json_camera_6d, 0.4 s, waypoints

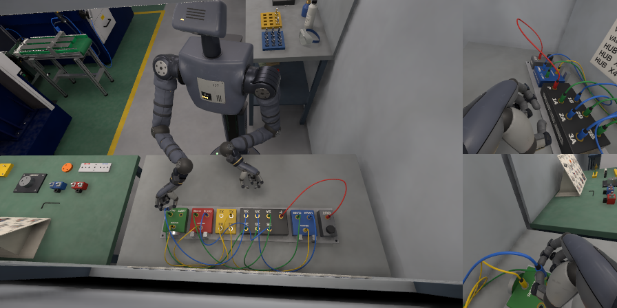R -288 257 932, 11 97 22, -99 11 1, 2, tips 16 34 106, 20 57 108, 6 45 63, -10 44 55, -22 42 50. L 96 166 967, 7 98 16, -100 5 8, 10, tips 18 -29 106, 17 -64 108, 6 -43 74, -10 -40 65, -22 -39 59. Base. Camera 1053, -8 -49 -87
{"right": {"position": [-0.288, 0.257, 0.932], "rotation": [0.019, 0.219, -0.976, -0.994, 0.109, 0.005], "gripper": 0.002, "thumb": [0.016, 0.034, 0.106], "index": [0.020, 0.057, 0.108], "middle": [0.006, 0.045, 0.063], "ring": [-0.010, 0.044, 0.055], "little": [-0.022, 0.042, 0.050]}, "left": {"position": [0.096, 0.166, 0.967], "rotation": [-0.072, 0.168, -0.983, -0.995, 0.054, 0.082], "gripper": 0.010, "thumb": [0.018, -0.029, 0.106], "index": [0.017, -0.064, 0.108], "middle": [0.006, -0.043, 0.074], "ring": [-0.010, -0.040, 0.065], "little": [-0.022, -0.039, 0.059]}, "base": [0.000, 0.000, 0.000]}

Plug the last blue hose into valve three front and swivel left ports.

{"right": {"position": [-0.276, 0.268, 0.967], "rotation": [-0.120, 0.220, -0.968, -0.991, -0.086, 0.103], "gripper": 0.000, "thumb": [0.019, 0.043, 0.102], "index": [0.021, 0.048, 0.102], "middle": [0.006, 0.045, 0.063], "ring": [-0.010, 0.043, 0.055], "little": [-0.021, 0.042, 0.051]}, "left": {"position": [0.152, 0.135, 0.998], "rotation": [-0.092, 0.102, -0.991, -0.996, 0.003, 0.093], "gripper": 0.010, "thumb": [0.018, -0.029, 0.106], "index": [0.017, -0.064, 0.108], "middle": [0.007, -0.043, 0.074], "ring": [-0.010, -0.040, 0.065], "little": [-0.021, -0.039, 0.059]}, "base": [0.000, 0.000, 0.000]}
